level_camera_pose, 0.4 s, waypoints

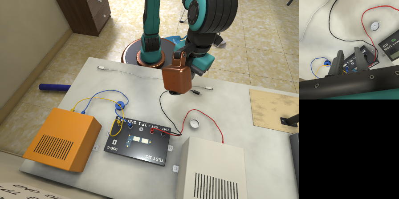R 117 406 312, -9 99 -8, 71 0 -70, 26. Camera 607, -1 87 49, 100 1 0
R529602328491599492571500430026

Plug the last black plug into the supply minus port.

R533604333491595470596500472026
